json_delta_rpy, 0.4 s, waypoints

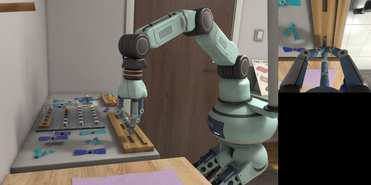R 542 313 71, 0 0 -100, -89 46 0, 0, tips 0 -8 146, 7 4 146, -6 4 147. Base. Camera 687 1004 314, -23 -95 -19, -97 23 4

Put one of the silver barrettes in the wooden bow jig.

{"arm": {"position": {"x": -0.6, "y": 1.4, "z": -8.5}, "rotation": {"roll": -2.2, "pitch": -0.2, "yaw": 0.6}, "thumb": {"thumb_x": 0.0, "thumb_y": 3.2, "thumb_z": -0.8}, "index": {"index_x": -3.4, "index_y": -2.0, "index_z": -2.0}, "middle": {"middle_x": 4.3, "middle_y": -2.5, "middle_z": -2.4}}}
